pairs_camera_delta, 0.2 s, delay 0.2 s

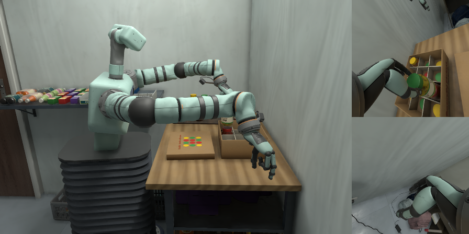R 250 154 802, 4 95 31, 40 27 -88, 38, tips 12 5 104, 13 73 105, 5 37 62. L 237 -41 1278, 4 95 32, -67 -21 71, 24, tips 13 -15 105, 12 -65 105, 5 -38 53. Base. Camera 546, -4 -95 -31

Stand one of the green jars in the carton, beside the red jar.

R: position x=+0 y=+0 z=+0 grip=+1 thumb thumb_x=+0 thumb_y=+0 thumb_z=+0 index index_x=+0 index_y=-1 index_z=+0 middle middle_x=+0 middle_y=+0 middle_z=+0 | L: position x=-4 y=+20 z=-57 rotation rx=+0.0 ry=+1.9 rz=+0.4 grip=-16 thumb thumb_x=+1 thumb_y=-20 thumb_z=-4 index index_x=+2 index_y=+20 index_z=-4 middle middle_x=+0 middle_y=+0 middle_z=+1 | base forward=+0 left=+0 turn_left=+0.0
